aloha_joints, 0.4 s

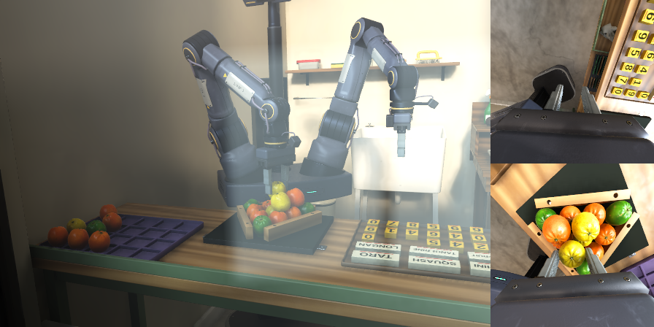R joints -4 28 18 111 -34 55 16, 404 -119 114, 0 -1 -100, 46 -89 1, 51. L joints -27 7 -32 111 -18 62 65, 375 282 182, 0 0 -100, 88 -47 0, 36. Torso joints 532. Base. Camera 1615 -421 443, -97 17 -20, 18 98 -5
[-0.467, 0.130, -0.562, 1.944, -0.319, 1.079, 1.140, 0.33, -0.074, 0.484, 0.310, 1.943, -0.593, 0.958, 0.283, 0.46, 0.532, 0.000, 0.000, 0.000]

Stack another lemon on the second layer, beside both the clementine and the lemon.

[-0.466, 0.130, -0.562, 1.944, -0.319, 1.078, 1.139, 0.33, -0.071, 0.514, 0.289, 1.964, -0.621, 0.907, 0.303, 0.43, 0.532, 0.000, 0.000, 0.000]
